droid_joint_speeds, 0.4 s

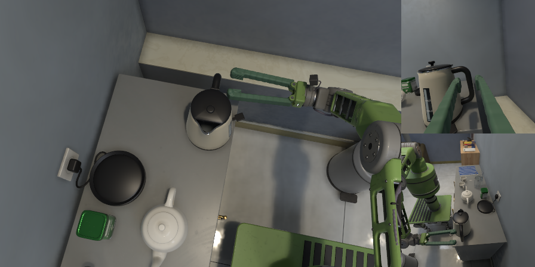R joints 87 90 59 91 87 32, 418 -650 958, 100 0 -3, 0 -100 0, 48. Torso joints 129. Camera 441 -187 1900, 5 -28 -96, -98 -20 1

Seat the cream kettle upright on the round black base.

[-0.17, 0.02, -0.06, 0.14, -0.09, 0.04, 0.94, 0.000]
